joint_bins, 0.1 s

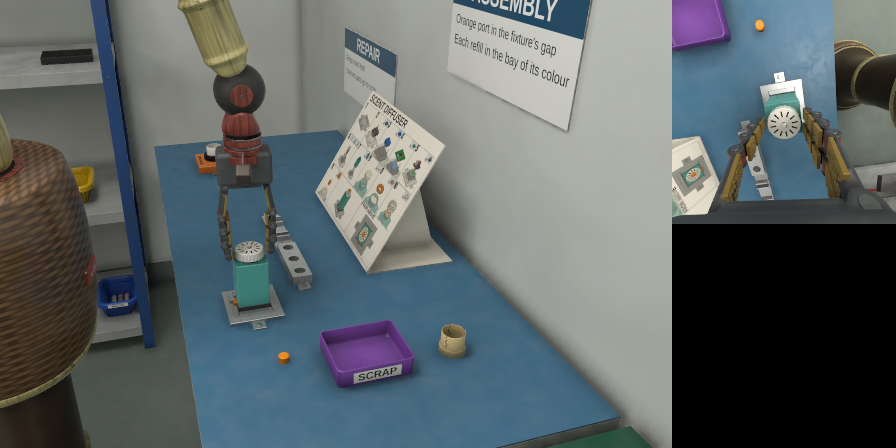R joints -6 13 46 103 0 18 -87, 466 47 134, 0 0 -100, -100 -6 0, 59. Torso joints 366. Base. Camera 505 -951 670, 10 89 -45, 99 -11 1

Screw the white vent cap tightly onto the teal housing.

128 128 128 128 128 128 132 90 128 128 128 128
